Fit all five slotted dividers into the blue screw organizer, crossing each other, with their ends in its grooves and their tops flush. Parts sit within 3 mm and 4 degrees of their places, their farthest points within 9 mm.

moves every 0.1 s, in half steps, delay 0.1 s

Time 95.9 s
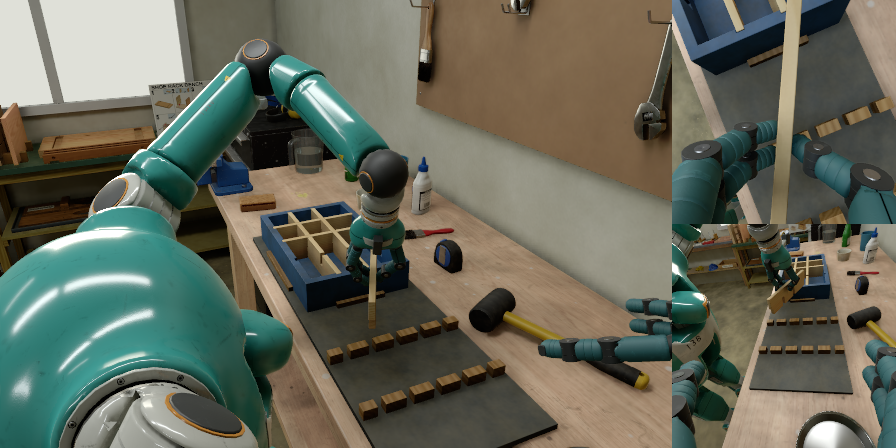C526 R567583360451546575586511549126t500425646i512574647m488574647e540597288 L514617453499594534600504491005t500512644i512490646m488490646e466532480

L481498571500538500500
L479500571500538500500
L479500571501538502500
L481500571501538502500
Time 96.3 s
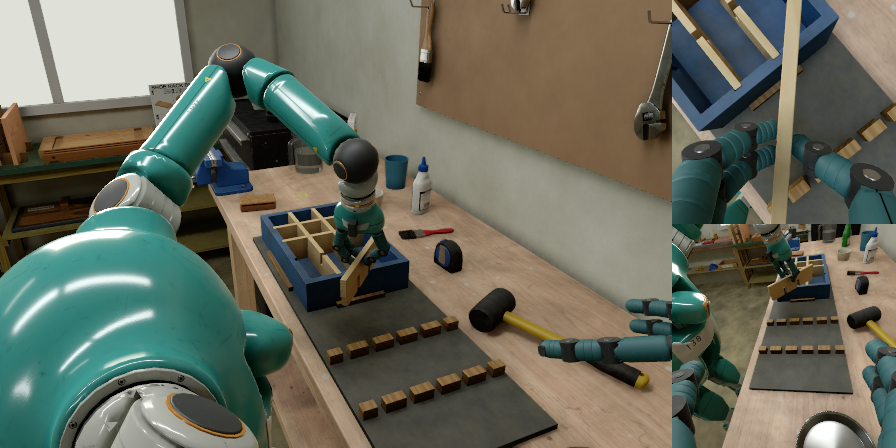C526 R567583361451545575586511549126t500425646i512574647m488574647e540597288 L510618469508594534593505464005t500512644i512490646m488490646e451535492

L481500571502538499500e419522537
L480500573502538499500
L480498573501538502500
L480502573501538502500
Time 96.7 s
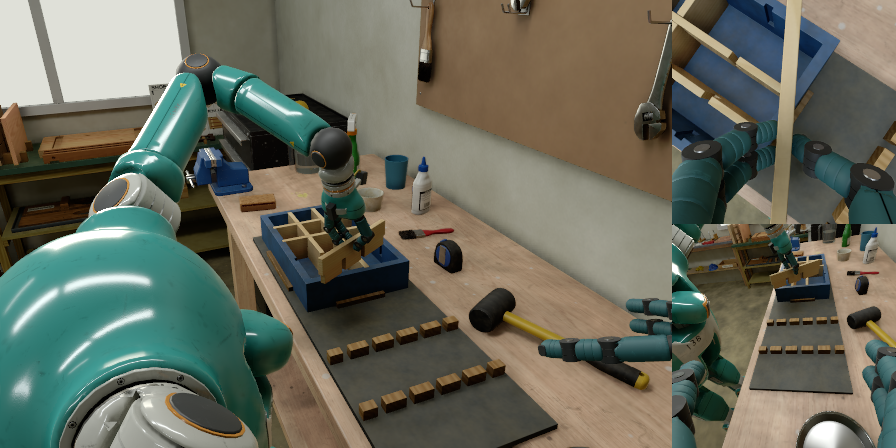C526 R567583360451545575586511549126t500425646i512574647m488574647e540597288 L505618485518593531579505439005t500512644i512490646m488490646e433541501

L481506571502538499500
L481510571502538499500
L483518567501536502500
L485522562501532502500
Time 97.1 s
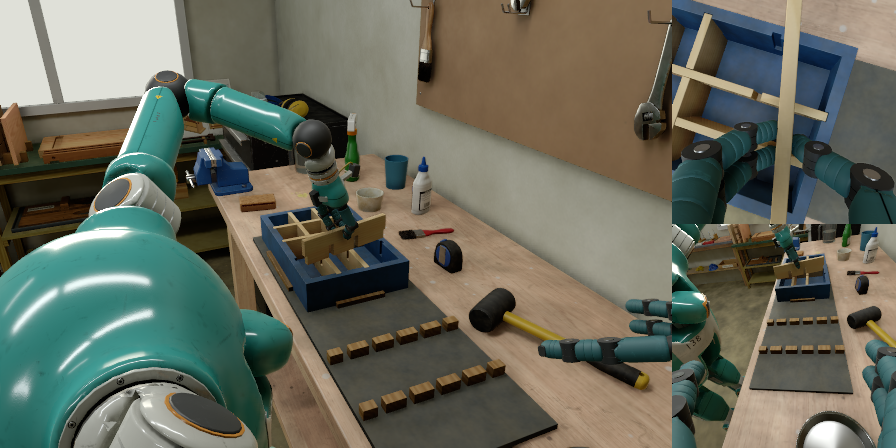C526 R567583361451545575586512549126t500425646i512574647m488574647e540597288 L502619499524593526561506421005t500512644i512490646m488490646e416549505

L489520547502524499500
L493514532502518499500
L496506515
L498502504500502500500
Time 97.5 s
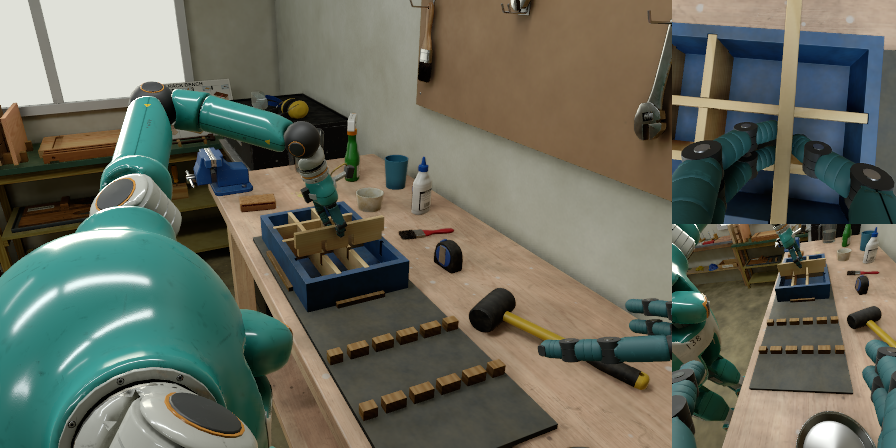C526 R567583361451546575586511549126t500425646i512574647m488574647e540597288 L498623511529593522543507410005t500512644i512490646m488490646e409553506

hold
hold
L500508500
L500518500497500499500
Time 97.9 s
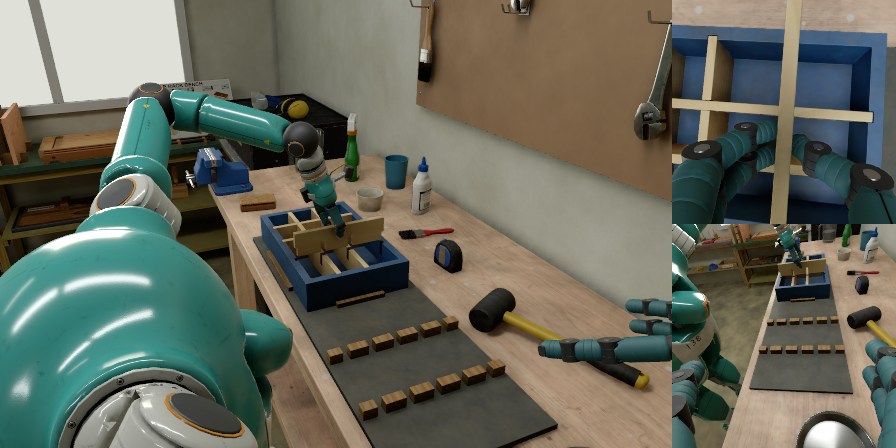C526 R567583360451546574586511549126t500425646i512574647m488574647e540597288 L498624512530593521541508409005t500512644i512490646m488490646e408554506

L500524500
L500524500
L502522499
L502516499
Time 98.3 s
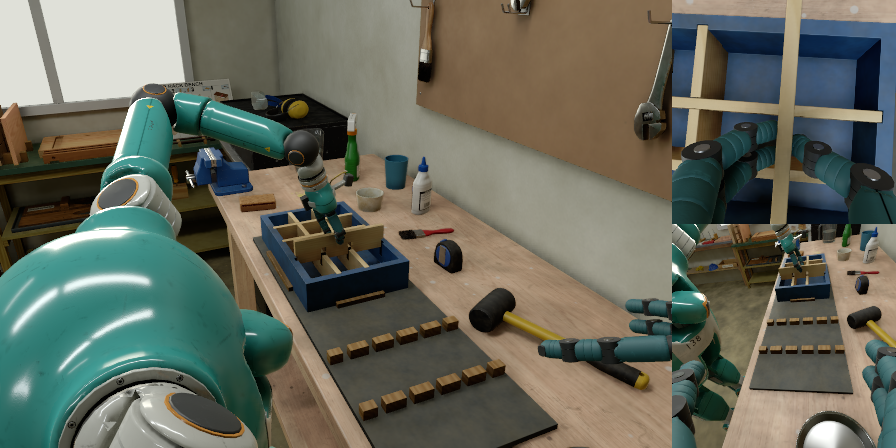C526 R567583361451546574586511549126t500425646i512574647m488574647e540597288 L498629513530593520541506409005t500512644i512490646m488490646e409554506

L500508500t500474485i500522489m500522489
hold
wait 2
L500500500
hold
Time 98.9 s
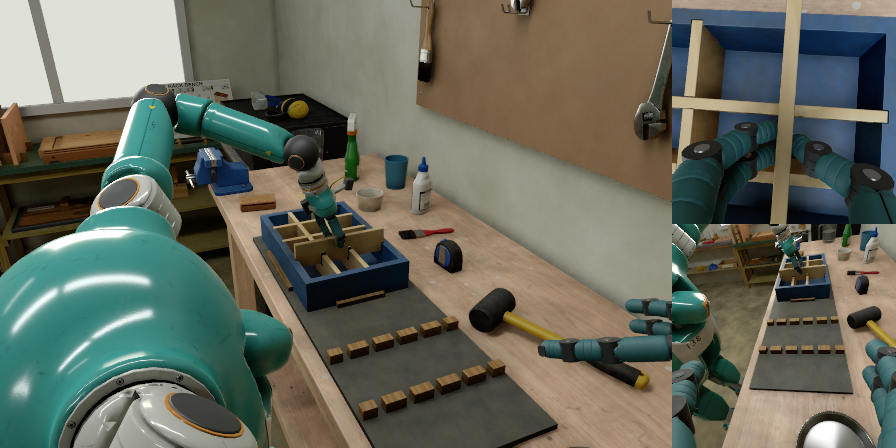C526 R567583360451546574586511549126t500425646i512574647m488574647e540597288 L498631513530593520541506409005t500512644i512490646m488490646e410554506

L500504500
L500508500
L500510500
L500510500
L500512500
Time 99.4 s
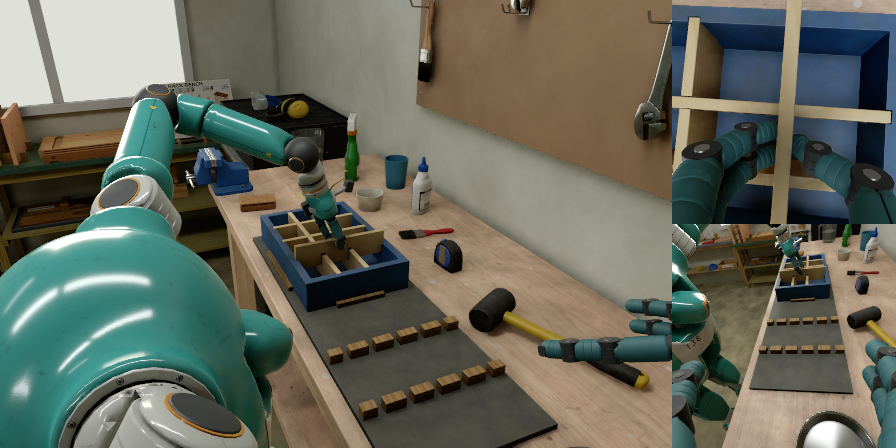C526 R567583360451546574586511549126t500425646i512574647m488574647e540597288 L498632513530593520541507409005t500512644i512490646m488490646e410555506

L500516500
L500516500
L500514500
L500514500
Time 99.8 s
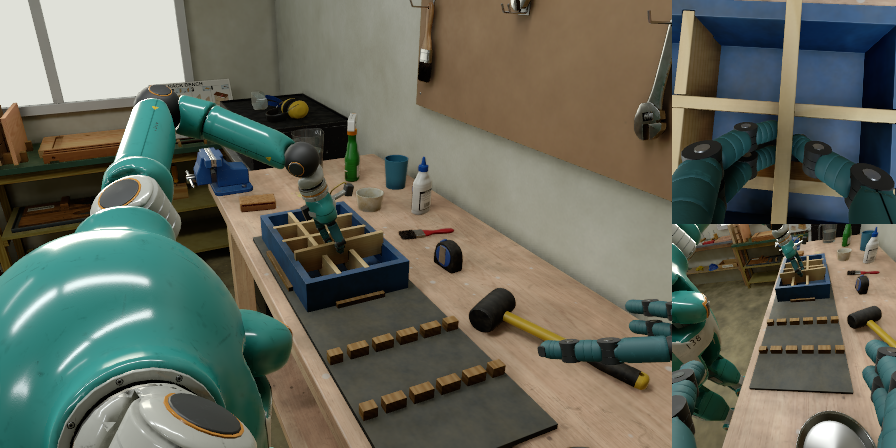C526 R567583360451546574586512549126t500425646i512574647m488574647e540597288 L498635513530593520541507409005t500512644i512490646m488490646e411555507

L500514500
L500514500
L500514500
L498516501
